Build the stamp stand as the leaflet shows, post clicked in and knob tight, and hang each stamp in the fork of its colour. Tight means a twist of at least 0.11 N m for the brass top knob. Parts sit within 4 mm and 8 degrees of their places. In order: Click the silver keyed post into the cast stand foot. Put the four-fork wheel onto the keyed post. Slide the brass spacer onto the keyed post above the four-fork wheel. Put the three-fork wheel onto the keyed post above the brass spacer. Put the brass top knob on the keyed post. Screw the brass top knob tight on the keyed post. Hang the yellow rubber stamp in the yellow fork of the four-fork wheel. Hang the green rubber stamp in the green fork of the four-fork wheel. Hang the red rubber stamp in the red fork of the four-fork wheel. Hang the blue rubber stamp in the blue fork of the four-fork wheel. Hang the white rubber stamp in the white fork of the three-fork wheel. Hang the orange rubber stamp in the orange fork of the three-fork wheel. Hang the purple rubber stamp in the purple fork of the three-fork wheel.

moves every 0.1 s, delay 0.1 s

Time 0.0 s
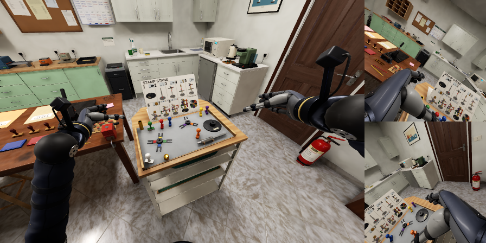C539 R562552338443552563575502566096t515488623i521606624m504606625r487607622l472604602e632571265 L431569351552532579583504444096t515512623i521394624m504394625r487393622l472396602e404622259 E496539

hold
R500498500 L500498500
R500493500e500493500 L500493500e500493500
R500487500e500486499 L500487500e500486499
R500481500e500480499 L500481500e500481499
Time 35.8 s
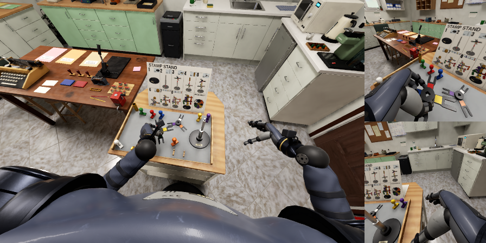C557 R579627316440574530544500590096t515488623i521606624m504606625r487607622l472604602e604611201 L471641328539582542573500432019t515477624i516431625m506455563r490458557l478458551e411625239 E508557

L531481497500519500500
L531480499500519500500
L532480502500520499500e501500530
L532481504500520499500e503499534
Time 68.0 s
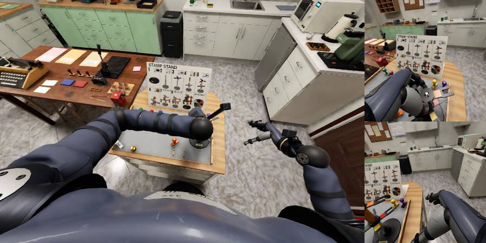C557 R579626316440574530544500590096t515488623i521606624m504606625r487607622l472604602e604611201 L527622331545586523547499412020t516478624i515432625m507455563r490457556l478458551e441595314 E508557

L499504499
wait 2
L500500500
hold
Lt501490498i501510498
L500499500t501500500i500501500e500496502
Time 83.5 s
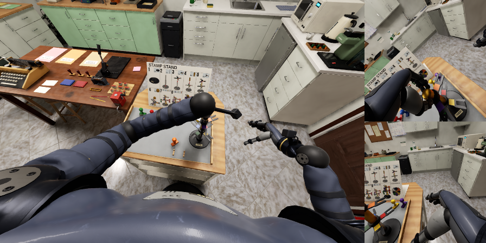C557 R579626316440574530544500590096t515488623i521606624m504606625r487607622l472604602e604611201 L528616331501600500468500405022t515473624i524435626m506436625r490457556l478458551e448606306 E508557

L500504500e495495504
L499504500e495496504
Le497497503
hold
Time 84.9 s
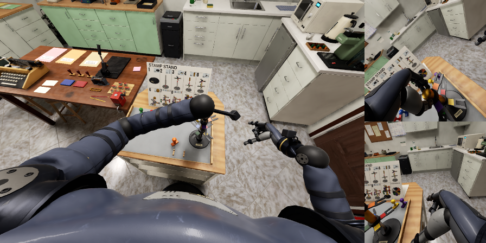C557 R579627316440574530544500590073t515488623i516605624m505547592r489545595l476552600e604611201 L528618331501600500468500405022t515473624i524436626m506436625r490457556l478458551e445603308 E508557

Rm501499495r500500498l500500491
Rm500500496r500500498
Rr500500498l500500498
Rr500500498
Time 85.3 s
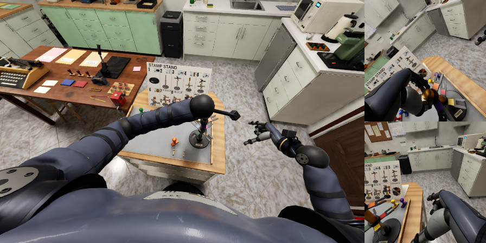C557 R579627316440574530544500590072t515488623i515605624m506544575r490540568l479538563e604611201 L528618331501600500468500405022t515473624i524436626m506436625r490457556l478458551e445603308 E508557

Rr500500498l500500498
Rt500503501i500492502l500500498 L500501500499501500500
Rt500511502i500483502 L500500500499507500500t502489498i500507498e493494505
Rt500511501i500484501 L500499500500515501500
Rt500513500i500489500 L500500500500530501500
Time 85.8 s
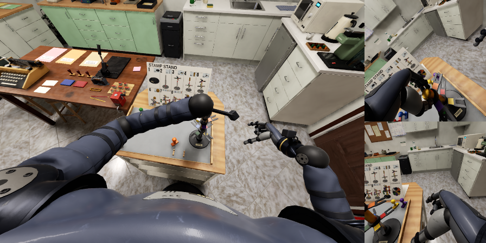C557 R579627316440574530544500590059t515494625i515593626m506544575r490540566l478539560e604611201 L528618331501600499462500408022t516473624i524436625m506436625r490457556l478458551e444602309 E508557

Rt500510500i500490500 L500500500500545500500t501488497e466485508
Rt500511500i500488500 L500500499500553499500
Rt500513500i500490500 L500500499499554499500
Ri500495500 L500500500499554499500
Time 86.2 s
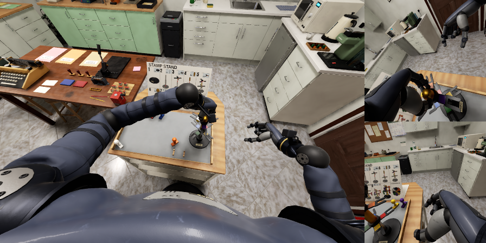C557 R579626316440574530544500590038t515508625i515579626m506544575r490540566l478539560e604611201 L528618331499600500413499450022t516473624i525436625m506436625r490457556l478458551e432596313 E508557

Rt500499500i500498500 L500500500499554499500
Rt500502500i500493499m500500499r500500499l500501499 L500500500500554499500
Rt500503500i500499500m500499500r500500501l501500500 L500500500500554499500
Rm500499500r500500501 L500500500499547499500
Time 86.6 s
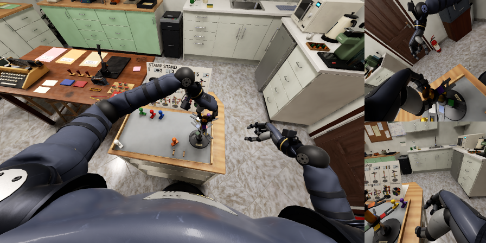C557 R579626316440574530544500590030t515513625i515573625m506544574r490540565l478539559e604611201 L528618331500600500404500527022t516473624i525436625m506436625r490457556l478458551e431589317 E508557

Rt500502500i500501500m500500501r500500501 L500500500499537499500
Rt500502500i500501500 L500499500500523500500
L499500499501511500500t501491498i499506498
Lt500497499i499502499m500501499
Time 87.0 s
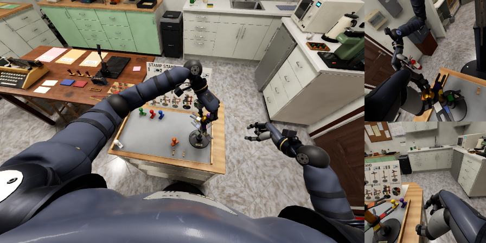C557 R578626316440574530544500590027t515517625i515575625m506543575r490540566l479539560e604611201 L528618331500600499426501567022t516473624i525436625m506436625r490457556l478458551e441585320 E508557

L499500500500501500500t500501500i500499500m500499500
Lt500502500i500498500m500498500
Lt500503500i500497500m500497500
Lt500504500i500496500m500496500
Lt500507500i500492500m500491500r500501502l500501501
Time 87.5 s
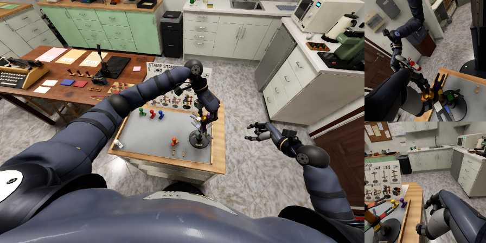C557 R579626316440574530544500590026t515518625i515575625m506543575r490540566l479539560e604611201 L528618331500600499427501569026t516475624i525433625m506434625r490457556l478458551e442585320 E508557

Lt500505500r500502506l501502505
Li499496500m500495500r500502504l500501504
Lt499501500r500502507l500501503
R499501500 L500500500500498500500l501502503
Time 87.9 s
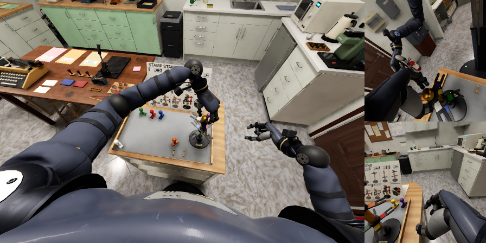C557 R579626316440574530544500590026t515518625i515575625m506543575r490540566l479539560e604611201 L528618331500600500427501568040t516481624i524426625m506425625r490459560l478460555e442585320 E508557

R491507502 L500500500500488500500r500501505l501502503
R482516504500501499500 L500500499500476500500r500500502
R472525506499501498500 L499500500500463501500l500500501
R464532507 L498500500500454500500l500499501
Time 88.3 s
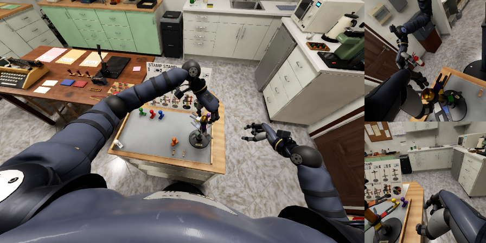C557 R575630317441575530545500589026t515518625i515575625m506543575r490540566l479539560e601614202 L528618331500600500416500554041t515481624i524426625m506425625r490460566l479462558e438586319 E508557

R461535508499501498500 L499500500500450500500
R461536508 L500500499500449500500l500499501e486512490
R462536508499501498500 L501499499500449500500
R463536508499501498500 L501500499500449500500
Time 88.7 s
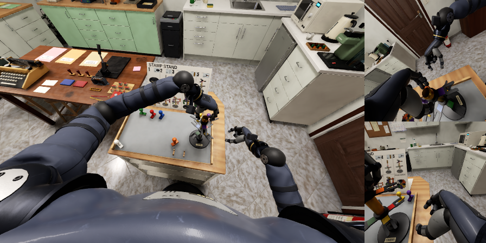C557 R562642320443576529546500589026t515518625i515575625m506543575r490540566l479539560e587623205 L528618331499600499400499496041t515481624i524426625m506425625r490460566l479461559e429590316 E508557

R464534509499501498500 L501500499500448500500
R466533508e468509507 L501500500500448501500
R472530507500501499500e487504508 L501500500500448501500
R481526506500501499500e502502509 L501500500500449501500e540498504
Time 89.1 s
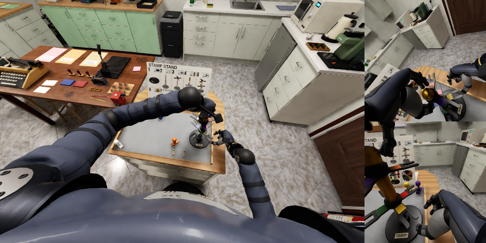C557 R544659324445578529547500589026t515518625i515575625m506543575r490540566l479539560e571628208 L528618331501600499437499422041t515481624i524426625m506425625r490460566l478461559e436597313 E508557

R490520504e504501507 L501500499500455502500e534482513
R495514502 L501500500501462502500e530475515
R496510502 L500501500500466502500e526463520
R497508501 L499500500499465501500e527438527
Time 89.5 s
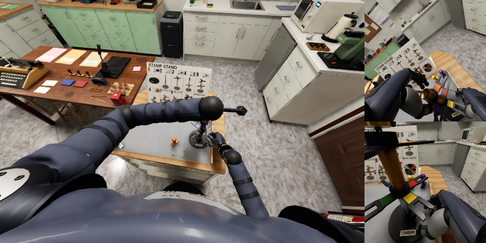C557 R538669326446579529547500588026t515518625i515575625m506543575r490540566l479539560e570629211 L528618331501600500498500400041t515481624i524426625m506425625r490460566l478461559e449593316 E508557

R499507500 L499499501499461501500e530428524
R500507500 L499499501500457501500e535435513
R501508500 L500499500500453501500e537448503
R500508499 L500498500499453501500t500496500i500505500m500505500e534463497
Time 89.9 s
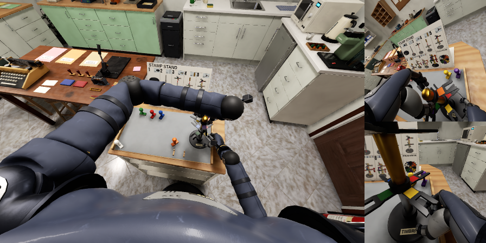C557 R538672326446579529547500588027t516518625i515575625m506543575r490540566l479539560e570629212 L528618331501600500552500414041t515481624i524426625m506425625r490460566l478461559e462567325 E508557

Rt498501500 L500499501499459500500e526477495
Rt497502500i499500500 L500500501499471500500t500496500i500505500m500505500e516486496
R499507500e498501499 L499500502499485500500t500496500i500505500m500505500
Rt496502500i498500500 Li500505500m500505500
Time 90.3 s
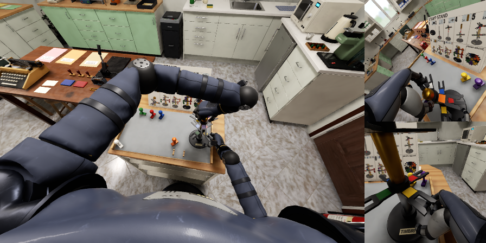C557 R537671327445578530547499588027t517517625i516575625m506543575r490540566l479539560e570629213 L528617331500600500590500457032t515478624i524430625m506430625r490460566l478461559e473555324 E508557

L500500501t500497500i500505500m500505500
Lt500496500i500505500m500505500
Rt496503499 Li500501500m500505500
Rt496503499 Li500502499m500502499
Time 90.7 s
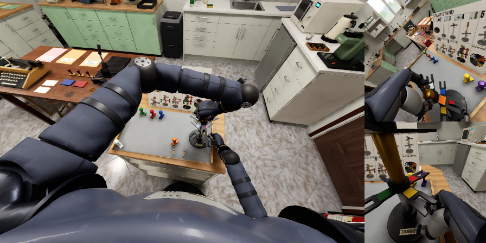C557 R538672327445578530547499588027t516517625i515575625m506543575r490540566l479539560e571629213 L528617331500600500592500461024t515475624i524435626m506435626r490460566l478461559e474554324 E508557

Rt495503499 L501502502t500493498i499504498m500503498r500500498l501500498
Lt501489497i499506498m499505497r500500497
Rt495504500 Ll501500497
Lt501489498i499507499m500506498r500500497
Lr500500497l500500498
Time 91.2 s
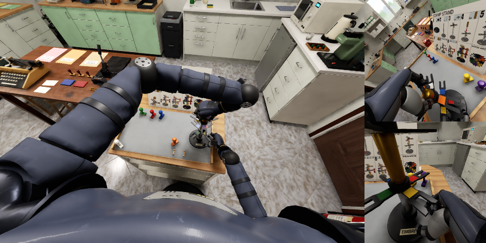C557 R538672327445578530547499588027t516517624i515575625m506543575r490540566l479539560e570629213 L528618332500600500592500461022t515473624i524436625m506436625r490460564l479461557e474555324 E508557

L500501502500501500500t501489497l500500498
Rt494504499 L500501502500510500500t501488497r500500497l500499498
L500501502500523500500e488503504
L500501502500536500500r500499497l500499498e480505506
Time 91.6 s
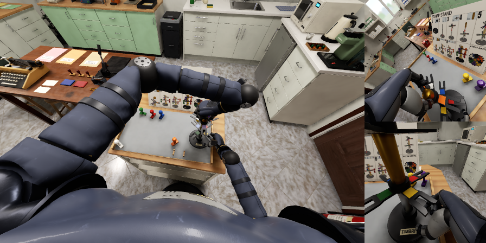C557 R537672327445578530547500588027t516518625i515575625m506543575r490540566l479539560e570629213 L528618332500600500590500455022t515473624i524436626m507436625r490460560l479460554e474554324 E508557

L500501502500545500500e475503507
Rt494505499 L500501502500549500500e471486508
L500501501499550500500r500499499l500499498
Rt494505499 L501501501499551500500
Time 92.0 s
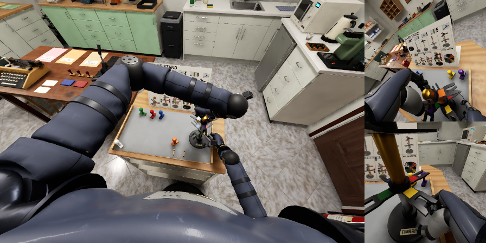C557 R537672327445578530547499588027t516518624i515575625m506543575r490540566l479539560e570629213 L528618332500600500555500417022t515473624i524437626m507436625r490459558l479459553e464553327 E508557

L501501502499551499500
Rt493505499 L500501501500551499500r499499499
Ri500499499 L500501501500550499500
L500502501499550500500e459490497
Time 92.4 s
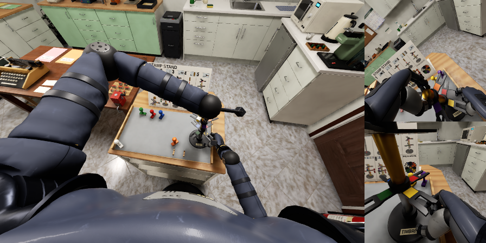C557 R538671327445578530547499588027t516518624i515576625m506543575r490540566l479539560e570629213 L528617332500600500474500403022t515473624i524437626m507436625r490458557l478459551e446547329 E508557

L500502501499550500500
Rt494504500 L500502501499545499500e474485496
Rt498505499i500496500m500500499r500500499l500500499e498498500 L499502501499539499500
Rt500509499i501492500m500500497r500500497l500500498 L500502501499535500500
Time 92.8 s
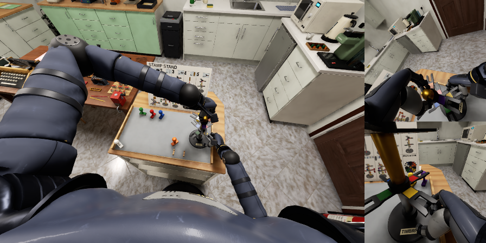C557 R537672327445578529547500588026t516518624i515575625m506543575r490540566l479539560e571629213 L528618331500600500417499444022t515473624i524436626m507436625r490458556l478458551e432543327 E508557

Rt500511498i501491499l501500497 L500502501499531500500
Rt499510499m500500497r500500497 L500502502499528500500
Rt498504500i500495500m500500497r500500497l501500497 L500501502499526500500e496522502
Rt498499500i500498500m500500497r500500497 L500501501499527500500e490543502
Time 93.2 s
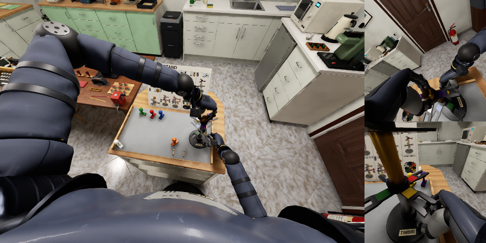C557 R538672327446578530547499588018t517525623i516572625m506543572r490540563l479539557e570629212 L528618331500600500401500488022t515473624i524436626m507436625r490458556l478458551e431537326 E508557

Rt498497500i500499500m500500497 L500501501499532499500e496555501
Rt498496500i499500500r500501499l500501499 L500501501500538499500e506557499
Rm500501500l499501500 L500501501500538500500
Rt498495501i499501500m500500502r499501501l500501501 L500502501499535500500
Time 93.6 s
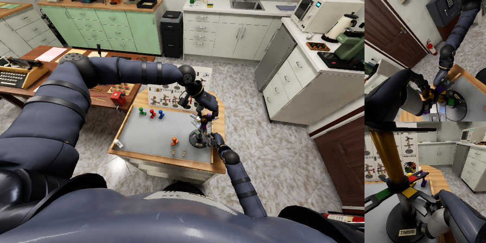C557 R538671327446578530548499588018t517525623i516572625m506544568r490540561l479539555e570629212 L528617331500600500406500534022t516473624i524436626m507436625r490458556l478458551e430557327 E508557

Rr499500502l500500502 L500501501499526500500
Rm500500502r500500502 L500501501500515500500
Rt498495501m500500502r500500502l500500502 Lt500494499i499504499m500503499
Ri499502501 L500501501500502501500t499500500i500501500m500501500
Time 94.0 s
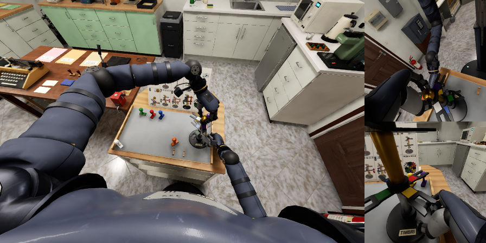C557 R538672327446578530548499588018t517525623i516572625m506544570r490540562l479540556e570629212 L528618331501600499426501567022t516473624i524436626m507436625r490458556l478458551e437563327 E508557

Rm500500502l500500501 Lt500502500i500498500m500498500
Rr500500501 Lt500503500i500497500m500497500
Rt498495501 Lt500503500i500496500m500496500
Lt500507500i500490500m500491500r500501502l500501501
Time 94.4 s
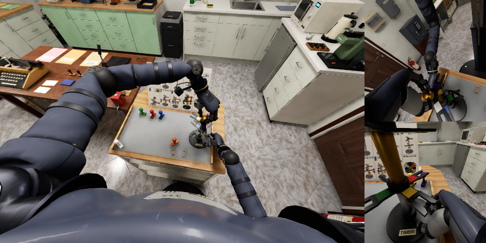C557 R538672327446578530547499588019t517524624i516572625m506544572r490541564l478540558e570629212 L528618331500600499427500568025t516475624i524435626m507435625r490458556l478458551e438563327 E508557

Rr500500501l501500501 Lt500505500r501503503l501503503
Li500494499r500501506l501502505
Lt499501500i500499499r500500504
Lr500501503
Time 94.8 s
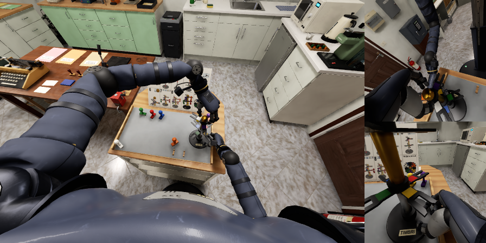C557 R538672327446578530548499588019t517524624i516572625m506544572r490541565l479540559e570629212 L528618332500600499427500568040t516481624i524425626m507426625r490460560l479461554e438563327 E508557

L500500501500493500500r500500502l500499503
L500500501500481500500r500500502
L499501501500470500500r500500502l500500503
L499500501500463500500r500500502e474482498
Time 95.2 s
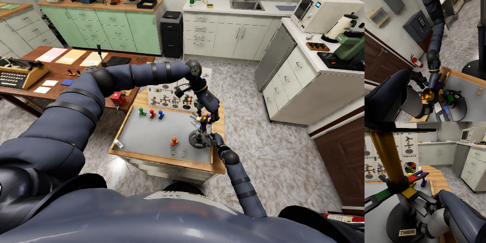C557 R538672327446578530547499588019t517524624i516572625m506544572r490541565l479540559e570629212 L528618332500600500422500563041t515482624i524425625m507425625r490460563l479460557e435563327 E508557

L499500500500461500500r500500502
L500500500500463500500e485473499
L501500500500466500500e495471501
L500500501500467500500
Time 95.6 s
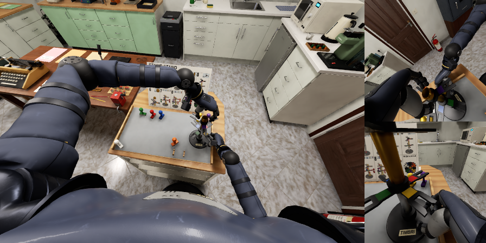C557 R538672327446578530547499588019t517524624i516572625m506544572r490541565l479540559e570629212 L528618332499600500401500514041t515482624i524425625m507425625r490460566l479461559e427554327 E508557

L500501500499467500500
L500500501500465500500
L500500501500464500500
L500500502500458500500e517511503
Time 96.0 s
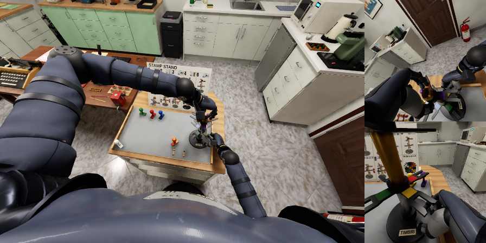C557 R538672327446578530547499588019t517524624i516572625m506544572r490541565l479540559e570629212 L528618331499600499408499460041t515482624i524425625m507425625r490460566l479461559e427549327 E508557

L501501501500452500500
L502500501501449500500
L501500501500448501500e545511503
L500500502500448501500
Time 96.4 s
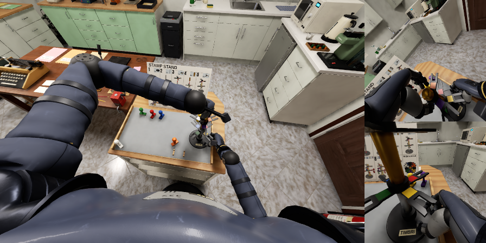C557 R538672327446578530548499588019t517524624i516572625m506544572r490541565l479540559e570629212 L528618331501600499453500412041t515482624i524425625m507425625r490460566l479461559e437555328 E508557

L500501501500448502500
L500501500499448502500e549505495
L500501500499449502500e546495494
L500500501500449501500e540502492
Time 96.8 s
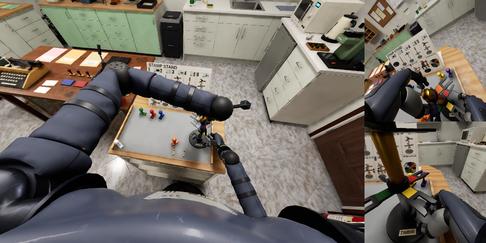C557 R538672327446578530548499588019t517524624i516572625m506544572r490541565l479540559e570629212 L528618332501600499527499404041t515482624i524425625m507425625r490460566l479461559e457560327 E508557

L500501500500449501500t500497500i500502500m500503500e536500491
L500500500499456501500t500495500i500504500m500505500e529489493
L500500500500466501500t500495500m500505500e520485495
L500500501500480501500t500496500i500504500m500505500
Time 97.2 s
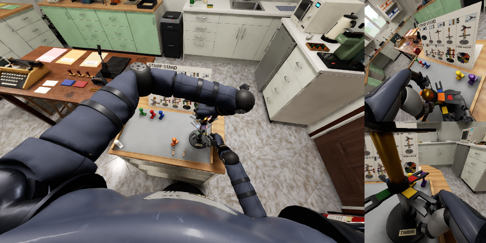C557 R538672327446578530548499588019t517524624i516572625m506544572r490541565l479540559e570629212 L528619332500600500583499445037t515479624i524427625m507428625r490460566l479461559e471558324 E508557

Lt500496500i500504500m500505500
L499500501499499500500t500496500i500504500m500505500
Lt500496500i500504500m500501500
Lt500499500i500504500
